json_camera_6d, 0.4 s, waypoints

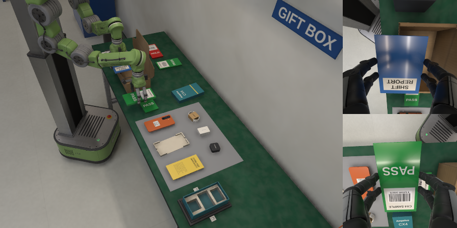R -184 -105 1480, -5 69 72, -42 -67 61, 81, tips 18 -50 147, 18 47 147, -18 47 147, -18 -50 147. L -322 -316 1624, -5 68 73, 90 -28 33, 99, tips 18 59 148, 18 -56 147, -18 -57 147, -18 58 146. Base. Camera 1133, 5 -68 -73
{"right": {"position": [-0.184, -0.105, 1.480], "rotation": [-0.906, 0.270, -0.326, -0.421, -0.668, 0.614], "gripper": 0.081, "thumb": [0.018, -0.050, 0.147], "index": [0.018, 0.047, 0.147], "middle": [-0.018, 0.047, 0.147], "ring": [-0.018, -0.050, 0.147]}, "left": {"position": [-0.322, -0.316, 1.624], "rotation": [-0.430, -0.674, 0.600, 0.901, -0.282, 0.329], "gripper": 0.099, "thumb": [0.018, 0.059, 0.148], "index": [0.018, -0.056, 0.147], "middle": [-0.018, -0.057, 0.147], "ring": [-0.018, 0.058, 0.146]}, "base": [0.000, 0.000, 0.000]}

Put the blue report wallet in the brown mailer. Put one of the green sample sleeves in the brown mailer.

{"right": {"position": [-0.192, -0.129, 1.500], "rotation": [-0.805, 0.397, -0.441, -0.591, -0.603, 0.536], "gripper": 0.067, "thumb": [0.018, -0.044, 0.147], "index": [0.018, 0.032, 0.146], "middle": [-0.018, 0.032, 0.146], "ring": [-0.018, -0.031, 0.146]}, "left": {"position": [-0.254, -0.300, 1.650], "rotation": [-0.430, -0.675, 0.600, 0.901, -0.281, 0.329], "gripper": 0.085, "thumb": [0.018, 0.052, 0.148], "index": [0.018, -0.040, 0.147], "middle": [-0.018, -0.040, 0.147], "ring": [-0.018, 0.038, 0.147]}, "base": [0.000, 0.000, 0.000]}
